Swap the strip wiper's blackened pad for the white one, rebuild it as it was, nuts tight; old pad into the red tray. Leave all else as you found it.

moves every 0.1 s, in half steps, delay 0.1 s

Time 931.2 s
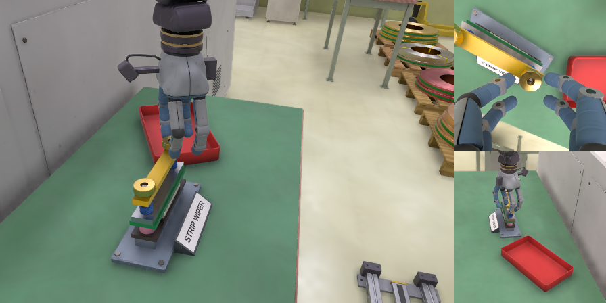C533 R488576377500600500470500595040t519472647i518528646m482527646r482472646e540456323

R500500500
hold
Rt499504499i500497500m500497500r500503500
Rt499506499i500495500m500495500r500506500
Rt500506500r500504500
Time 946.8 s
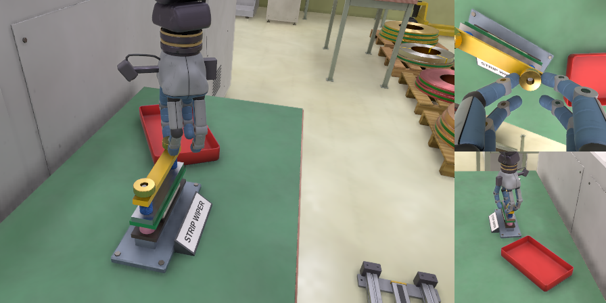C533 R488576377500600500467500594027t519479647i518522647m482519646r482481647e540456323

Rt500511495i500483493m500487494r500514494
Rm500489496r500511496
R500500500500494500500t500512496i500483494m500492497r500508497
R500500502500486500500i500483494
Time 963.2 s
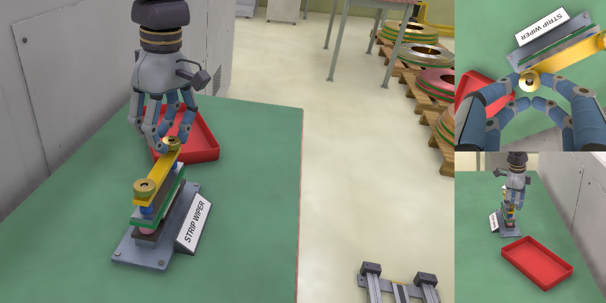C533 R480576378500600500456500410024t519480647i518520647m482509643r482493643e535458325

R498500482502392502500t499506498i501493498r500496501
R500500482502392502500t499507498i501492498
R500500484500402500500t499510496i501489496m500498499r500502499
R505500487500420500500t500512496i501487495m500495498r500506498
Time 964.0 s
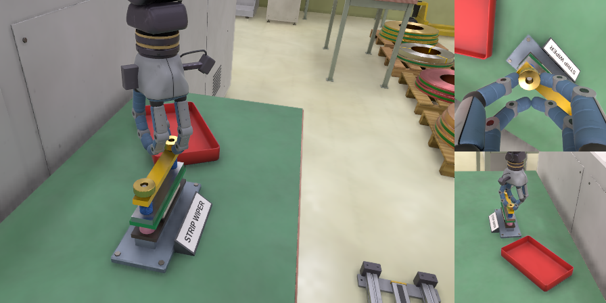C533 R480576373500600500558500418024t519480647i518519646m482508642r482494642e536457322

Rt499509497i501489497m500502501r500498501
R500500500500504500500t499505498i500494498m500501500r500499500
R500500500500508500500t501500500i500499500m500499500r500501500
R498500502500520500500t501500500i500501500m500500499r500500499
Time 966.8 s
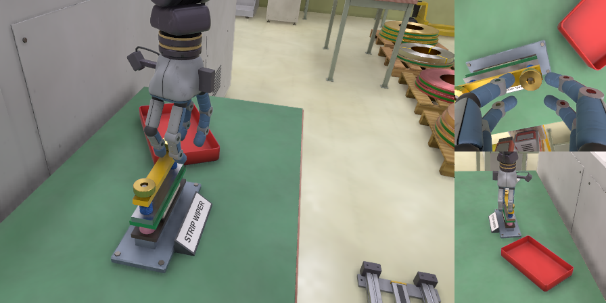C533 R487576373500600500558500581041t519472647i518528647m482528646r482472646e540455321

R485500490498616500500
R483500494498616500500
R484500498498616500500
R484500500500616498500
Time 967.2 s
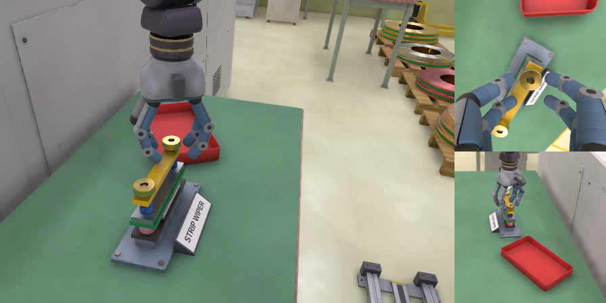C533 R484576371500600500599500513041t519472647i518528647m482528646r482472646e538455321

R484500504498616498500
R486502504500592500500
R492500503500548500500
R498500500500514500500
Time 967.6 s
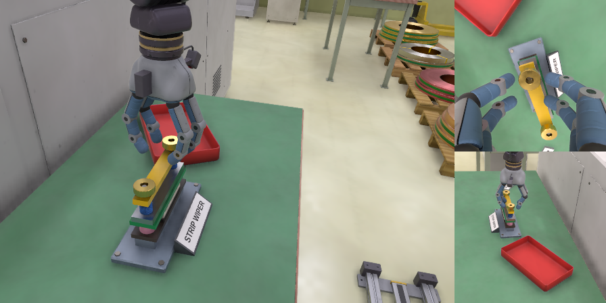C533 R481576372500600500586500450041t519472647i518528647m482528646r482472646e537456321

hold
hold
Rt500504500i500497500m500497500r500503500
Rt500507500i500493500m500493500r500507500
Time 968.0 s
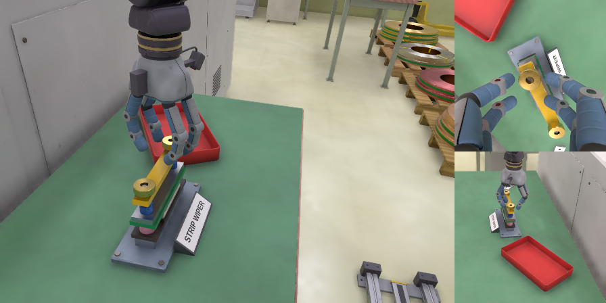C533 R481576372500600500583500444040t519472647i518528647m482528646r482472646e537456322

Rt500505500m500495500r500510500
Rt500505500m500495500r500505500
Rt500505500i500495500m500495500r500505500
Rt500502499i500498499m500498499r500502499
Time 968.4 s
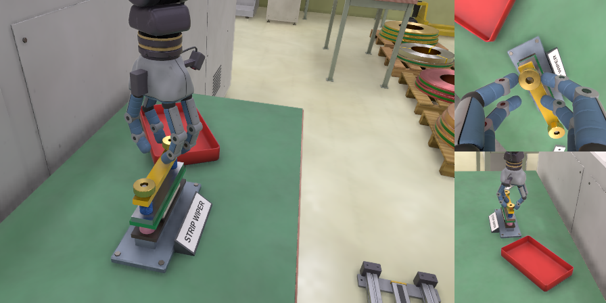C533 R481576372500600500583500445028t519478647i518522647m482522646r482480646e537456322

Rt500506498i500491498m500493498r500508498
Rt500510496i500485495m500488495r500513495
R500500500500494500500t500512496i500484494m500486495r500514495
R502500498500486500500t500513496i500483494m500489496r500511496
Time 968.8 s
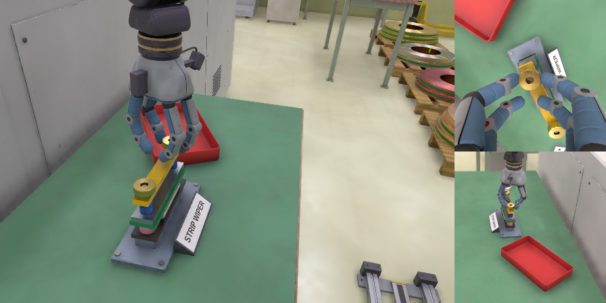C533 R481576372500600500583500445025t519479646i518520646m482513643r482489644e537456322

R504500498500470500500
R508500497500450500500
R512500497500426500500m500498500
R516500498502402500500t499511496i500484495m500499500r500502500
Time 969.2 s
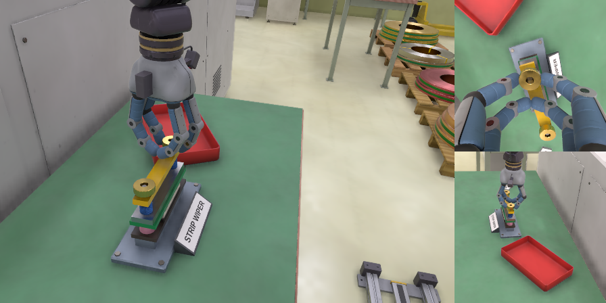C533 R482576372500600500593500463024t519480646i518520646m482507642r482494642e537456321

R516500500502388500500t499510496i500486495r500501500
R516500502500382500500t499509497i500487496m500501501r500499501
R515498506500380500500i500488497m500502501r500498501
R513498511500380502500t499507498i500488497r500498501
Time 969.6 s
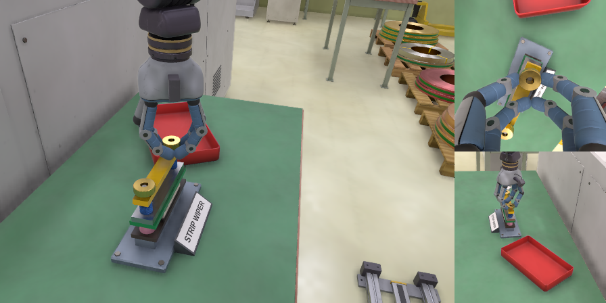C533 R485576372500600500594500534025t519480646i518521646m482508642r482494642e539455321

R512500515500382502500m500502501r500498501
R510500517502382500500t499505499i500489497m500503501r500497501
R508500515502380500500t499505498i501491497m500504501r500496501
R502500518502380500500t499504498i501492497m500504501r500496501
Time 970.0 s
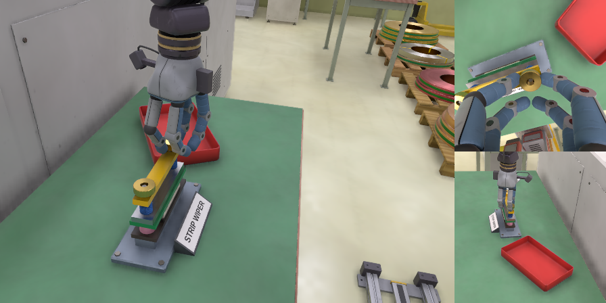C533 R488576375500600500529500596025t519480647i518521647m482511644r482491644e540455322

R498500518500380500500t500504499i501493498m500504501r500496501
R496500517500382500500t500506498i501490497m500499500r500501500
R492500515500382500500t500510497i500485495m500494498r500506498
R487500514502380500500m500493497r500507497
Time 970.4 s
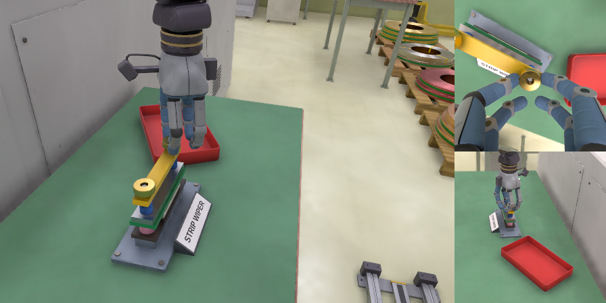C533 R487576378500600500458500591026t519479647i518521647m482514644r482488645e540456324

R485500510502380500500t499508498i501487496m500497499r500503499
R485500508502382502500i501488496
R485500508500382502500m500502501r500498501
R484500504500382500500t499507498i501490497m500502501r500498501
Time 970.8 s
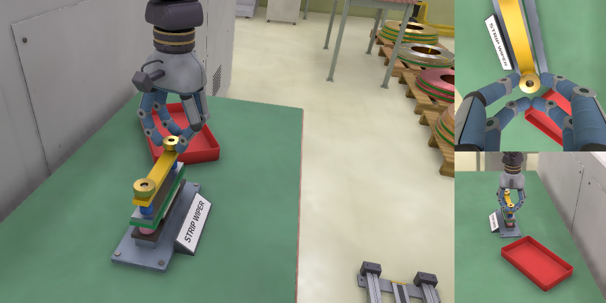C533 R484576380500600500405500531024t519480647i518520647m482509643r482493643e538457325

R482500498502380500500t500506498i501492497m500504501r500496501
R483500494502380500500t500504498i501495498m500506502r500494502
R485500490502380500500
R485500490502382500500t499506498i501493498m500501501r500498501
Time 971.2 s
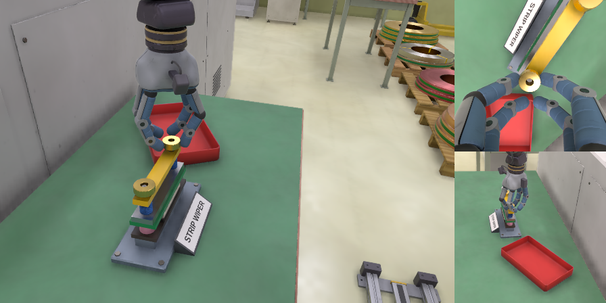C533 R481576379500600500419500442025t519479647i518520646m482513644r482488644e536458325

R490498483500382500500t499508498i501489497m500496499r500504499
R492498483500382502500t499512497i501484495m500491497r500509497
R496500482500382502500t500513496i501483494m500490496r500510496
R500500482502382500500t500512495i501485494m500494497r500506497
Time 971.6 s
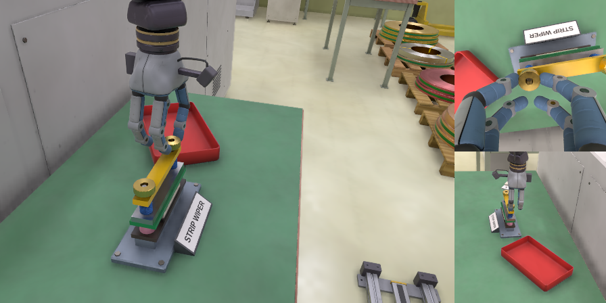C533 R479576376500600500488500401024t519479647i518520646m482510643r482492643e535458324

R500500484502392500500t499509497i501488496m500501500r500499500
R505500487500414500500t499507498i501491498m500505502r500496502
R503500492500444500500t499506498i501493498m500506502r500494502
R502500496500474500500i501492498
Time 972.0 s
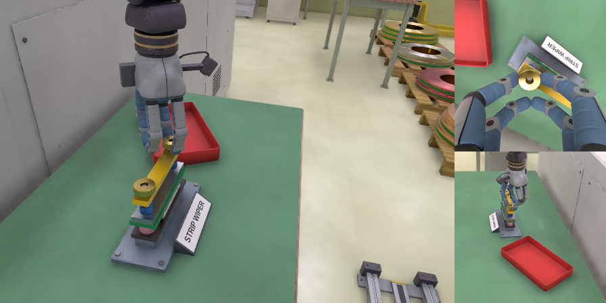C533 R479576373500600500553500415025t519479647i518520647m482510643r482492643e536457322

Ri501493498
Rt499508498i501491497m500499500r500501500
Rt499510497i501487496m500495499r500505498
R500500500500504500500t500505498i501494498m500498499r500503499
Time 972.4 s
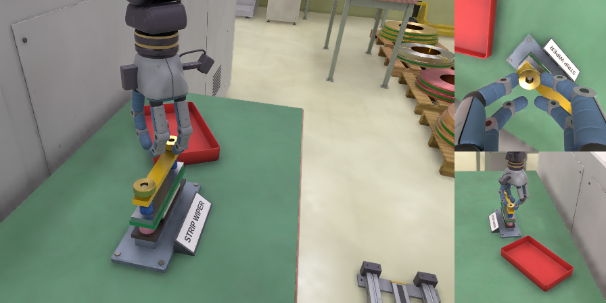C533 R479576373500600500558500418024t519479647i518520647m482512644r482490644e536457322

R500500502500508500500t501500500i500500501m500501500r500499500
R498500502500520500500t500499500i500501500m500504501r500496501
R498500504500534500500t500499500i500501500m500504501r500496501
R497500508500556500500t500499500i500501500r500496501
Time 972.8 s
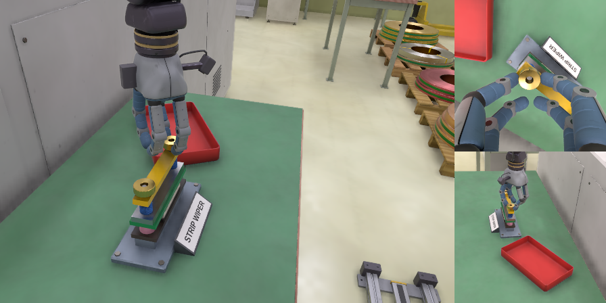C533 R479576373500600500550500413027t519478647i518521647m482513644r482489644e536457322

R497500512498582500500t500499499m500503500
R498500514498600500500t500495500i500505500m500506501r500494501
R500500516500606500500t500493499i500507499m500511501r500488501
R504500516500606500500t500495500i500506500m500511502r500487502
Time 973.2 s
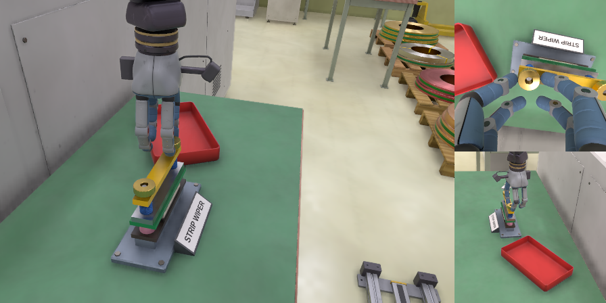C533 R479576376500600500484500401036t519473647i518525647m482519645r482483645e535458324

R506502515498606500500t500499500i500503500
R510500513498606500500m500505501
R512500513498604498500
R513500509500604498500r500498500
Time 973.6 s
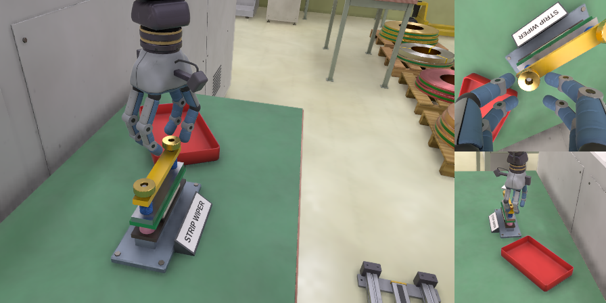C533 R481576379500600500422500438040t519472647i518528647m482527646r482473646e536458325

R513502507500606500500
R515500504500606500500
R516500502498606500500
R516500498498606500500
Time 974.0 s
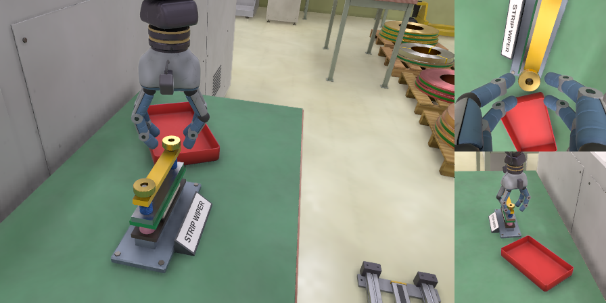C533 R483576380500600500400500507040t519472647i518528647m482528646r482472646e537458326

R518500496500606500500
R515500492500606500500
R513500490500606500500
R509498487498606500500
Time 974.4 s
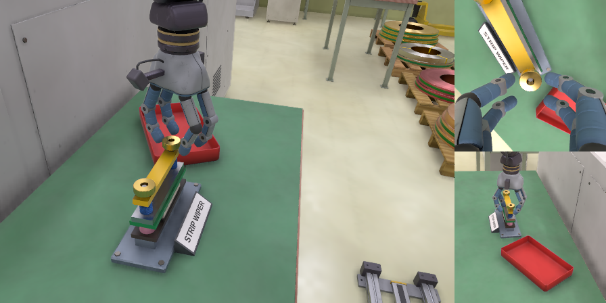C533 R487576379500600501431499573040t519472647i518528647m482528646r482472646e539456324

R506500485498606500500
R505502487498584500500
R503500494500544500500
hold
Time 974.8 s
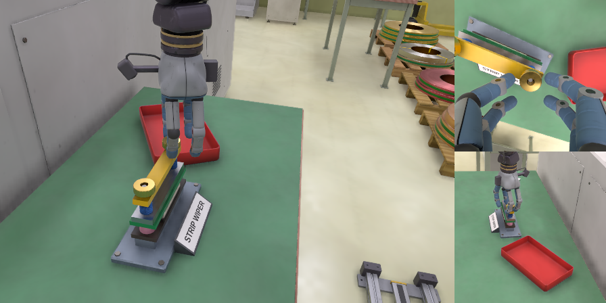C533 R488576377499600500479500598040t519472647i518528647m482528646r482472646e540455323

hold
hold
Rt500504500i500496500m500497500r500503500
Rt500505500i500494500m500494500r500507500
Rt500505500m500496500r500510500
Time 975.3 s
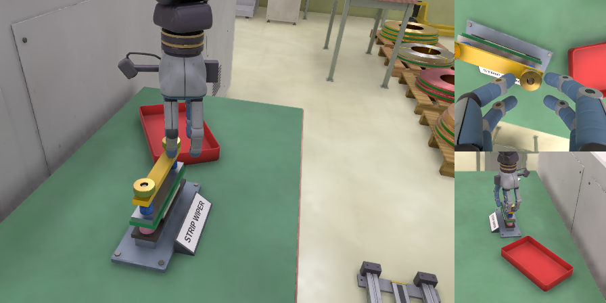C533 R488576377499600500481500598034t519475647i518525647m482525646r482474646e540455323

Rt500505500i500494500m500496500r500505500
Rt500505500i500495500m500496500r500505500
Ri500499500m500496500
Rt500501500i500497499m500499500r500501500
